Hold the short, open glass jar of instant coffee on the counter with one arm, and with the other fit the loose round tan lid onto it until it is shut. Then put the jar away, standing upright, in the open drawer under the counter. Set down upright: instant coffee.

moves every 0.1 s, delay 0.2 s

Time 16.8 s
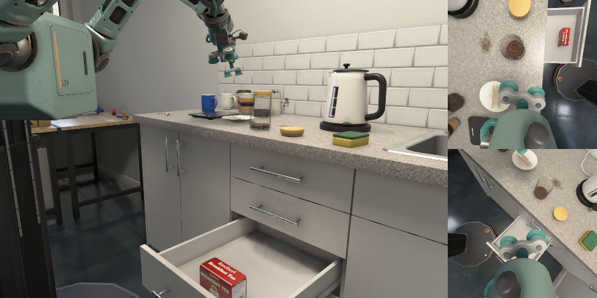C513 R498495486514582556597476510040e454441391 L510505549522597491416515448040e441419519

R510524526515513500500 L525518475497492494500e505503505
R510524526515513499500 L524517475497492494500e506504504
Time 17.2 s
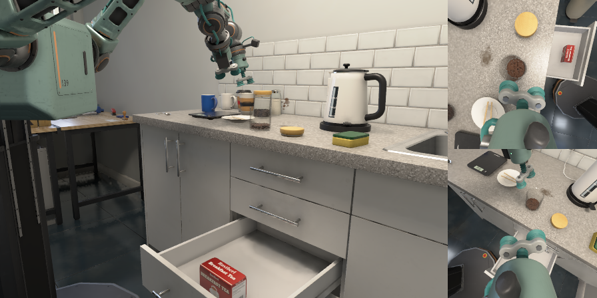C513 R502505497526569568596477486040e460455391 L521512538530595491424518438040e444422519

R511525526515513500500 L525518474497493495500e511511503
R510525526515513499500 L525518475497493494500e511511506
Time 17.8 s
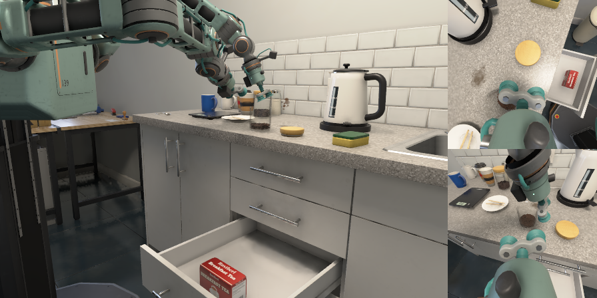C513 R509520514546545576588487454040e467479399 L537524522541591491436522426040e452430521

R509523524513512499500 L520515480498494495500e513518500
R507519520511510500500 L515511485498496496500e510514501
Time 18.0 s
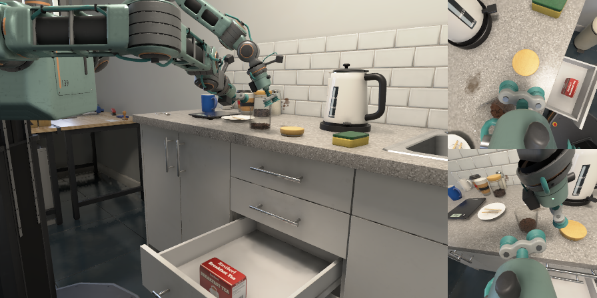C513 R511525519553537576583493445040e467487404 L542528517545589492441523423040e455434521

R504514516508507500500 L510507489499497497500e507511501
R502508509505504499500 L506504494e504506501
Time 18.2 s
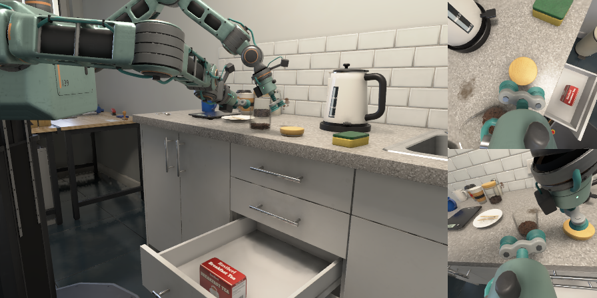C513 R513529524559531574579498438040e467494409 L545530513547588493444523420040e457437521

L502502497500499500500
R500500500501501499500
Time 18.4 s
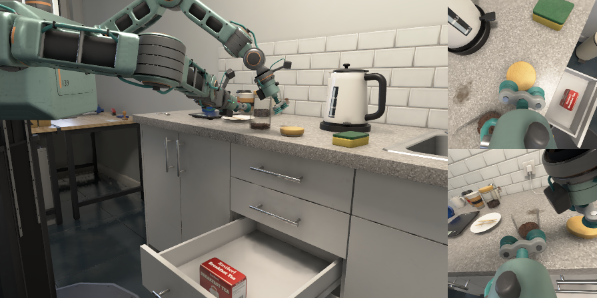C513 R514531526561528574577500436040e467497411 L547531512549587493446524420040e458439522

hold
hold
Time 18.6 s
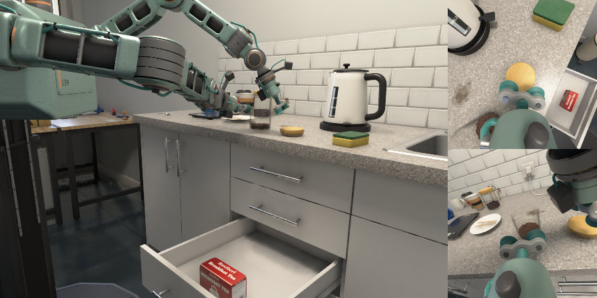C513 R514531526562527573576500435040e466498411 L547532511548587493446524419040e458439522

R500500501
R501502504502500499500 L502502500500500503500
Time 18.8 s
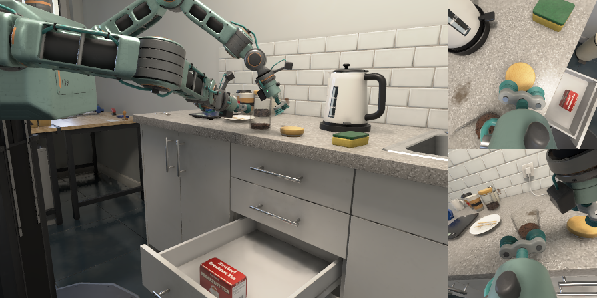C513 R514531526562527573576500435040e466498411 L547532512548587493446524419040e458439522

R503505508504500497500 L504505501501500506500
R506508513507500494500 L507509501502500511500
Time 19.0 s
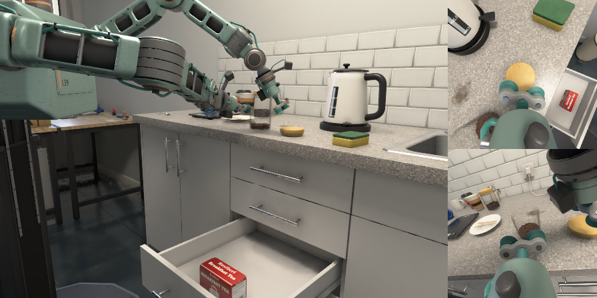C513 R514532527563525574576500435040e466499412 L548532511546589493445522419040e459440522

R508510516509500492460 L509512501502500514460
R508510517509500492500 L510513501502500516500
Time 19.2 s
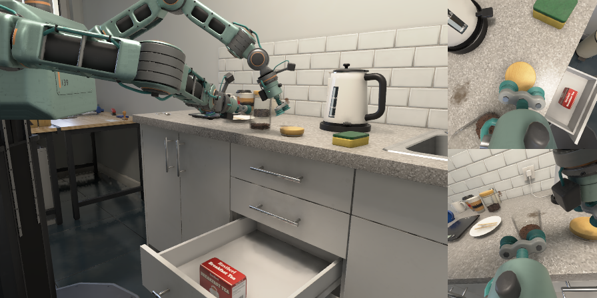C513 R515533529563520575576500435040e466502415 L549533512540591495444520420040e461443522

R507509516508500493500 L509513501502500517500
R506506514506500495500 L509513501502500516500
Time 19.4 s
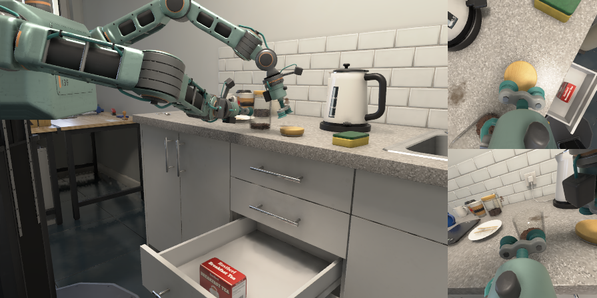C513 R517536534564510576576500435000e464506420 L551537512526597496442513420000e464450522

R507502511504500497500 L507514500502500514500
R507501509 L505514500502500509500
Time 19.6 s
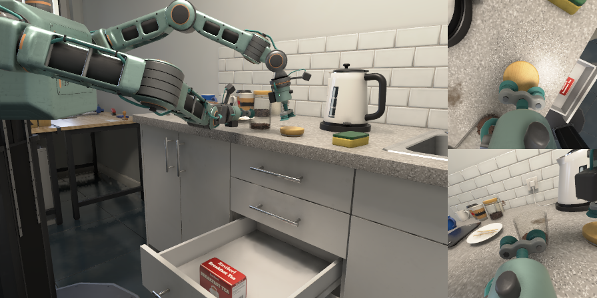C513 R518537536565506576576500435000e463510425 L553539512517599497441508420000e468461523

R506500508 L503514500501500505500
R504499507 L501512500
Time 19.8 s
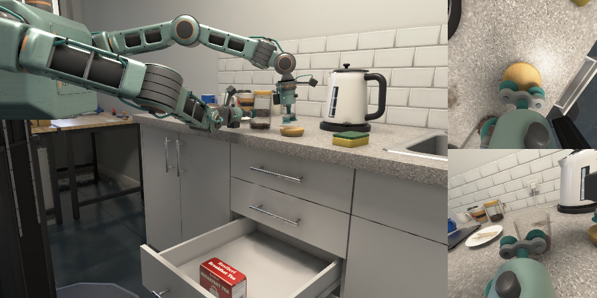C513 R521537538565504576576500435000e462511428 L554543512509600499440504420000e470471523

R504500506 L501510500
L501505500
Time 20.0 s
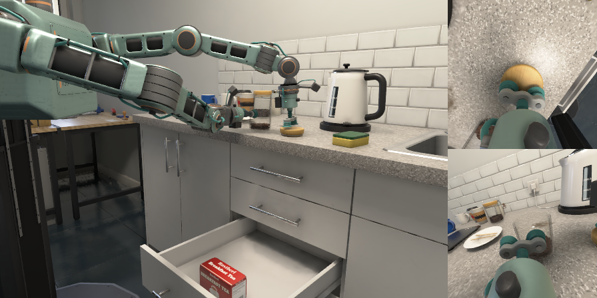C513 R521537539565503576576500435000e461511430 L554545512507600499440503420000e470477523

hold
L501504499
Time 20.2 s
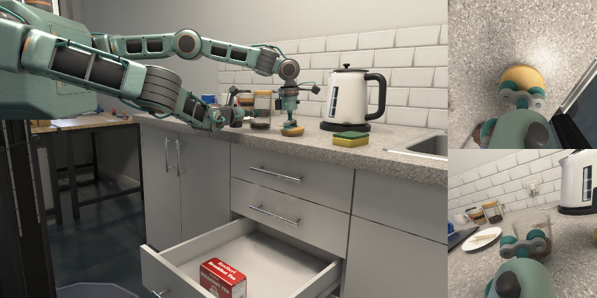C513 R522537540566503575575500434000e461511431 L554546512508600499440504420000e471478523

hold
hold
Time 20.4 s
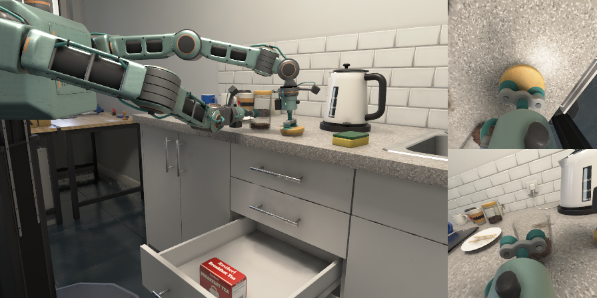C513 R522537540566503575575500434000e461511431 L554546512507600499440504420000e471478523

hold
hold
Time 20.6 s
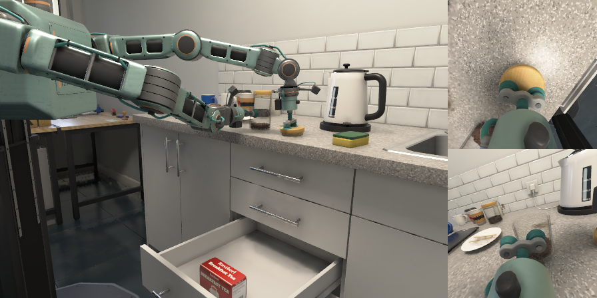C513 R522537540566503575575500434000e461511431 L554546512507600499440504420000e471478523

R502501500
hold
R502501500
hold
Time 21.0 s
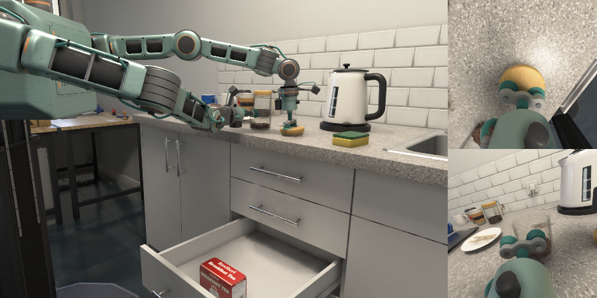C513 R522537540566503575575500434000e461511431 L554546512507600499440504420000e471478523

hold
L500495501
L499485503
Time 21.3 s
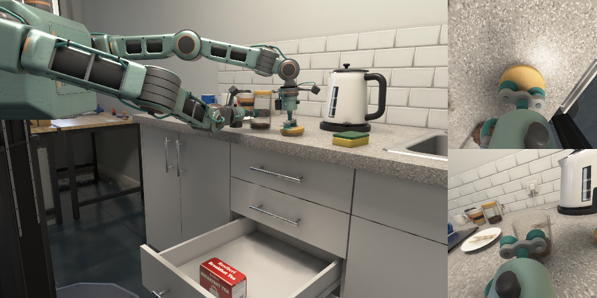C513 R522537540566503575575500434000e461511431 L554546512507600499440504420000e471478523

R501501501499498500500 L498470506
L495460508
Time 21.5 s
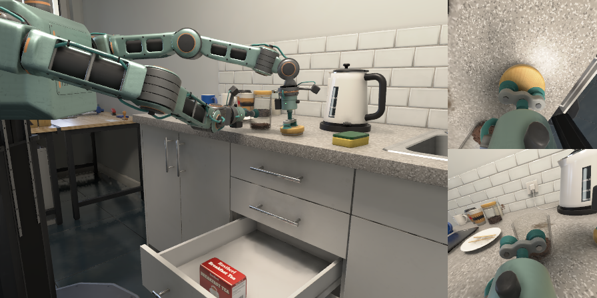C513 R522537540566503575575500434000e461511431 L554543513508600499440504420000e470474523

L491456512500500501500
L487458518500500502500
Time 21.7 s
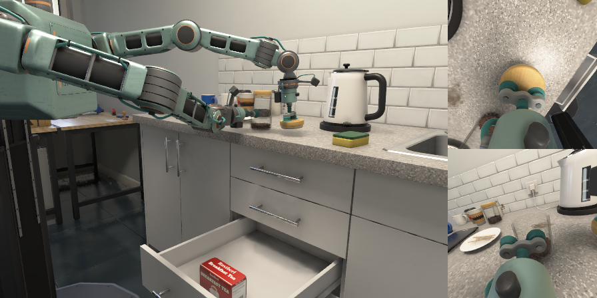C513 R522537540566503575575500434000e461511432 L553532515508600499440504420000e469466524

R500500500 L481468527500500503500
L475479535500500504500
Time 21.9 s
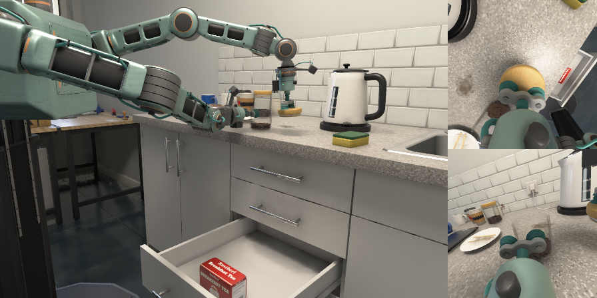C513 R522537540566503575575500434000e461511432 L550524519507600499440504420000e467457526

L471489539500500504500
L471497540500500504500
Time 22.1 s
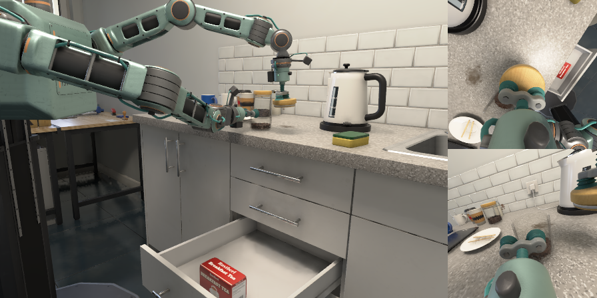C513 R522537540566503575575500434000e461511431 L545521525505600499440503420000e463447530

L472503538500500504500
L476506533
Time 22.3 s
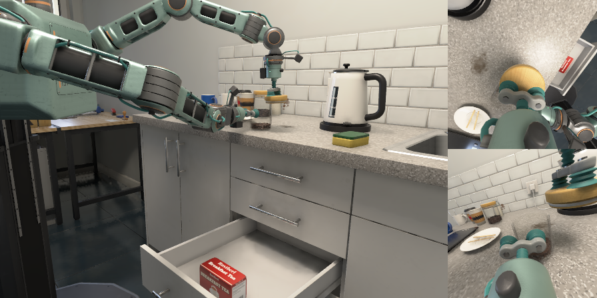C513 R522537540566503575575500434000e461511431 L538520535502600499440501420000e460441534

L483509524500500502500
L490510515
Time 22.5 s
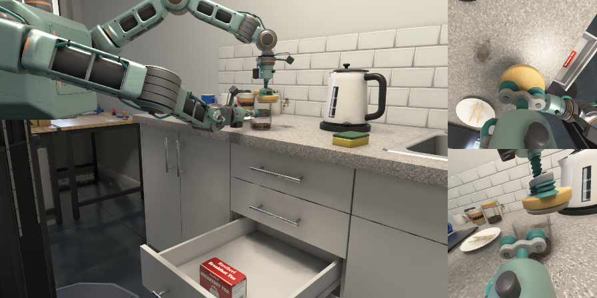C513 R522537540566503575575500434000e461511431 L533521542501600499440500420000e458437537

L496507507
hold
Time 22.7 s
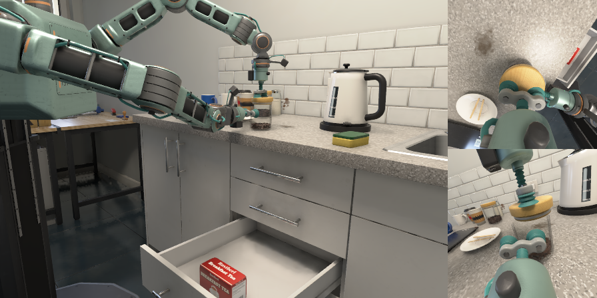C513 R522537540566503575575500434000e461511431 L531523544500600499440499420000e457436539

hold
hold
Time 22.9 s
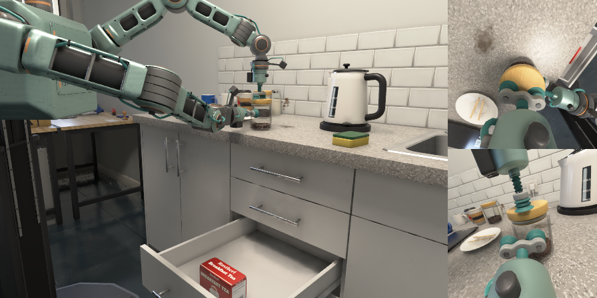C513 R522537540566503575575500434000e461511431 L531524544500600499440500420000e457436539

L500500500
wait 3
L501501500
L501502500501500501500
L501504500
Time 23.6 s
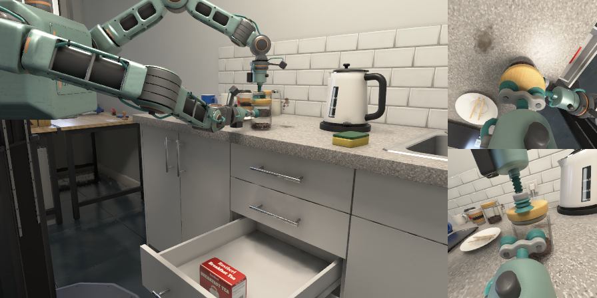C513 R522537540566503575575500434000e461511431 L531524544500600499440500420000e458436539

L501506500500500500500
L500506501
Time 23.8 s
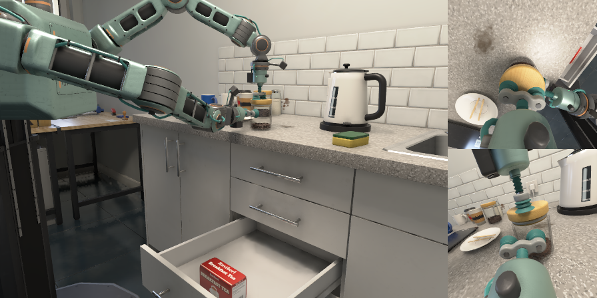C513 R522537540566503575575500434000e461511431 L531524544499600500440500420000e458437539

L500506501
L500506500
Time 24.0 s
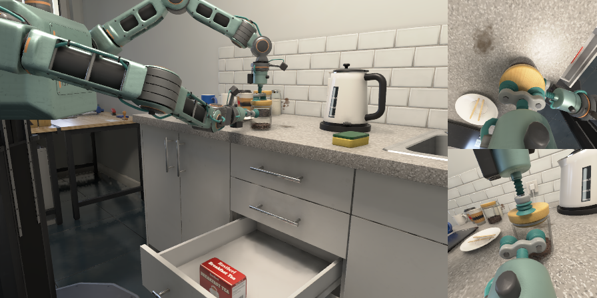C513 R522537540566503575575500434000e461511431 L531526544500600500440500420000e458438539

L500506500
L500506500
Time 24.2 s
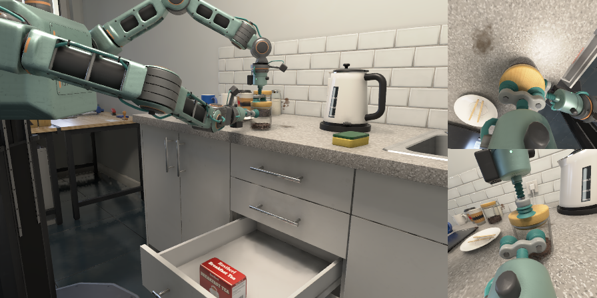C513 R522537540566503575575500434000e461511431 L531527544500600500440500420000e459438539

R500500501 L500508501
L500510501
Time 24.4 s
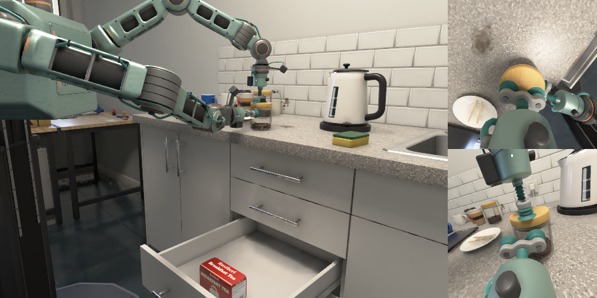C513 R522537540566503575575500434000e461512431 L531527544500600500440500420000e459439539

L500512501
R501501501500500500500 L501501501
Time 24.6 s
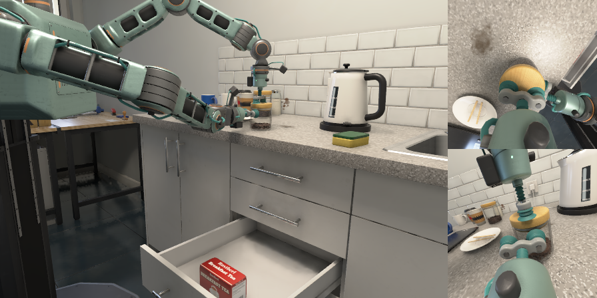C513 R522537540566503575575500434000e461512432 L531528544500600500440500420000e459439539

hold
hold
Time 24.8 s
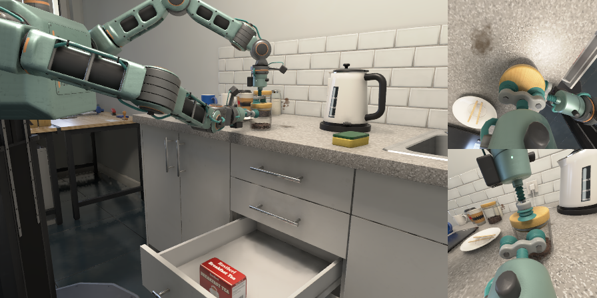C513 R522537540567503574574500433000e461512432 L531528544500600500440500420000e459439539

hold
hold
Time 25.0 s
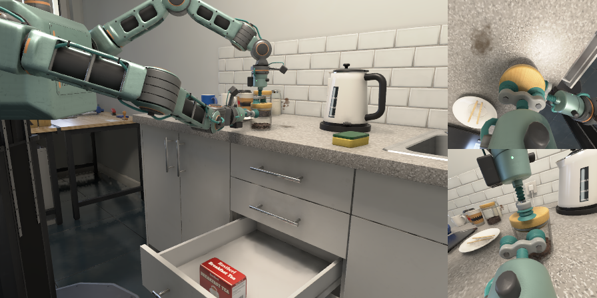C513 R522537540567503574574500433000e461512432 L531528544500600500440500420000e459439539

hold
L499499500
L499497500
L499496500
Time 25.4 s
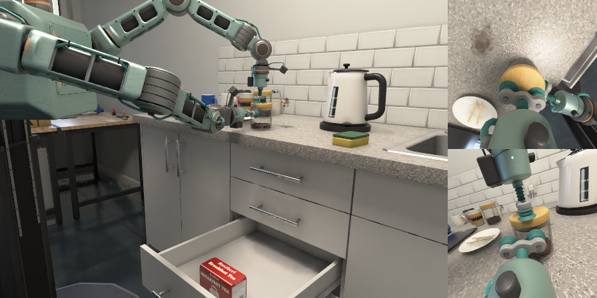C513 R522537540567503574574500433000e461512432 L531528544500600500440500420000e459439539

L500495500
L500495500
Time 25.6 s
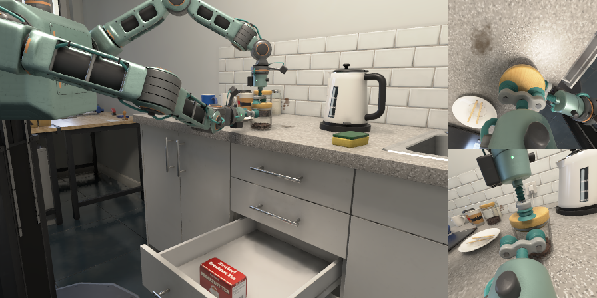C513 R522537540568502574574500432000e461512432 L531528544500600500440500420000e459438539

hold
hold
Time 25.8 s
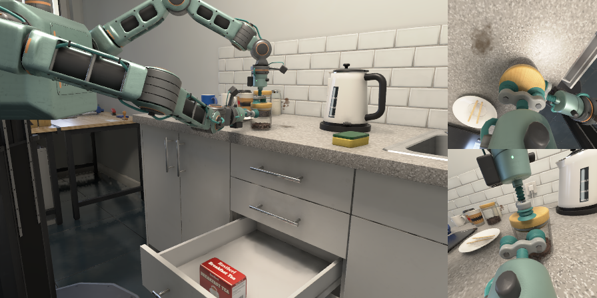C513 R522537540567502574574500432000e461512432 L531527544500600500440500420000e459438539

L499496500
hold
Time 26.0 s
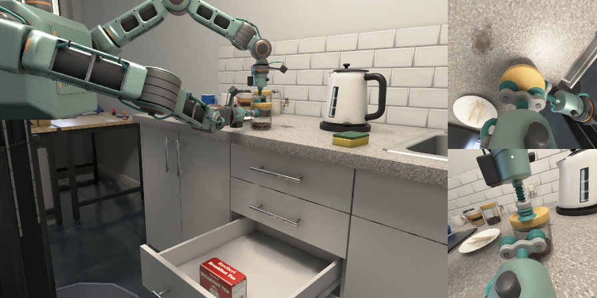C513 R522537540567502574574500432000e461512432 L531527544500600500440500420000e459438539

hold
R500502500499498501530
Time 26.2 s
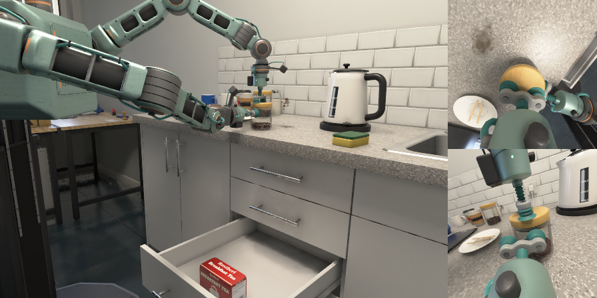C513 R522537540568502574574500432000e461512432 L531527544500600500440500420000e459438539

hold
hold
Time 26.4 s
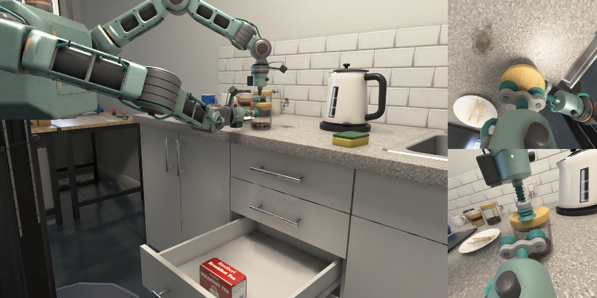C513 R522537540568503574574500432000e461512432 L531527544500600500440500420000e459438539

hold
hold
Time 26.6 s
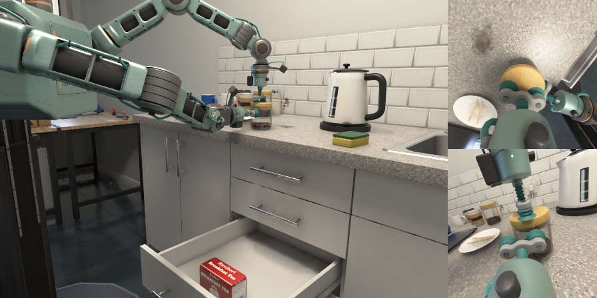C513 R522537540567503574574500433040e461512432 L531527544500600500440500420000e458438539

hold
R499499498
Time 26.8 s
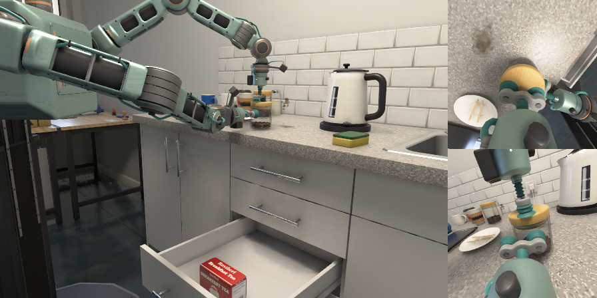C513 R522537540567503575575500433040e461512432 L531526544500600500440500420000e458438539

R494498492
R489496483500501501500
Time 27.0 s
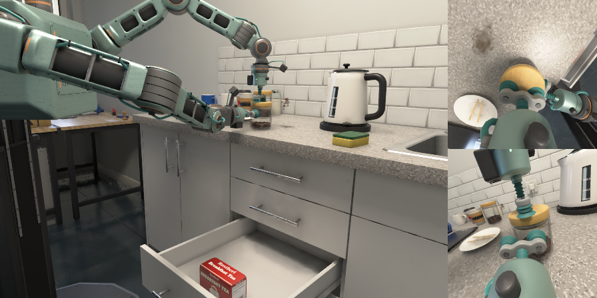C513 R522537540566503575575500434040e461511431 L531526544500600500440500420000e458438539

R492491471497503505500
R498485460494505509500 L500497499
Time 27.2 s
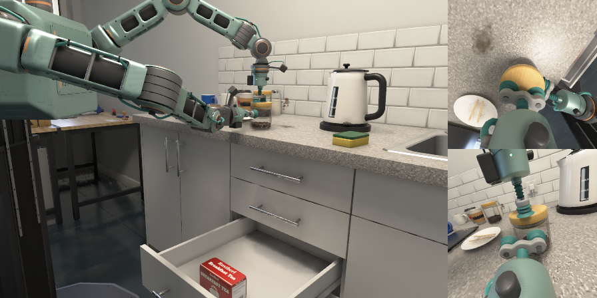C513 R519536535567505574574501433040e462511427 L531527544500600500440500420000e458438539

R505481455492506512500 L498489497
R511480455491508514500 L495482493
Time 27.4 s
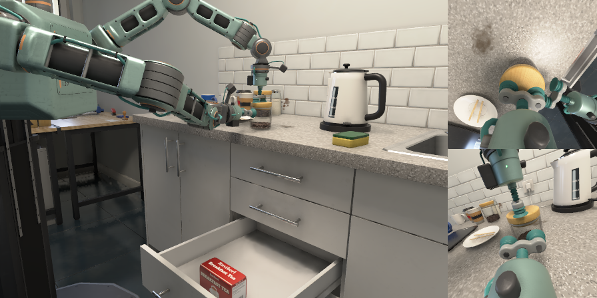C513 R520533526569514571571503430040e465506417 L531526544500600500440500420000e458438539

R514479455491509514500 L487479481
R515479455490509514500 L479480470
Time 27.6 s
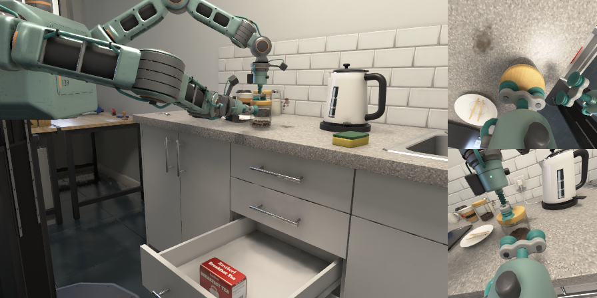C513 R522530519571522567568505426040e466501408 L531523543500600500440500420000e457435538

R515479455490508515500 L473486461
R515479454490509516500 L470495457499500501500
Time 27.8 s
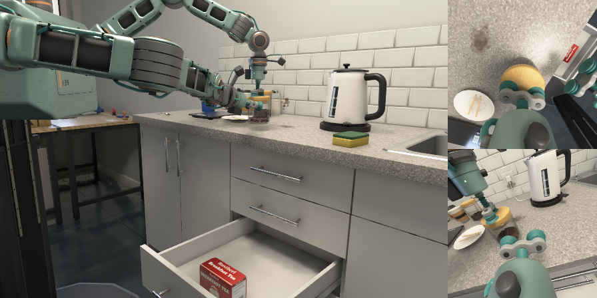C513 R525525510572534560562506422040e466496402 L526519537500600500440500420000e453430535

R515479455490509516500 L470500455
R516479456490509515500 L470501455e484484479
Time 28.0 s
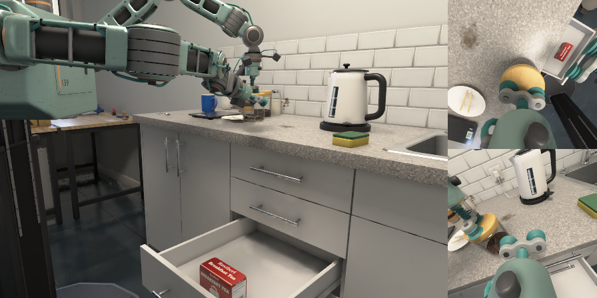C513 R528520497571548552555508417040e466490398 L518518525500600500440500420000e449425532

R515480455490509515500 L470501456
R514479454490510516500 L469503456
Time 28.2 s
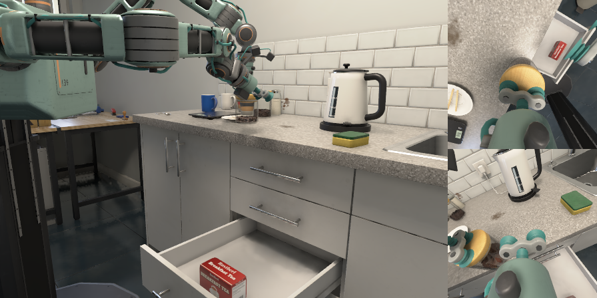C513 R531517490569556546551507414040e466484397 L513518518500600500440500420000e446422527

R514479455490510516500 L471512458
R515480457489509516500 L474523463
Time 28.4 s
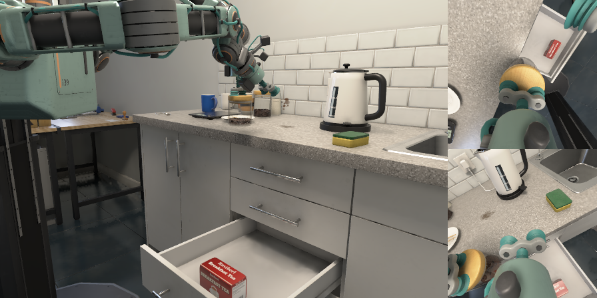C513 R534513480565566537544507411040e466477396 L507519508500600500440500420000e443419523

R515481459490508515500e495460515 L481535472e511513492
R513482461491508514500e492457518 L487544481e519521496
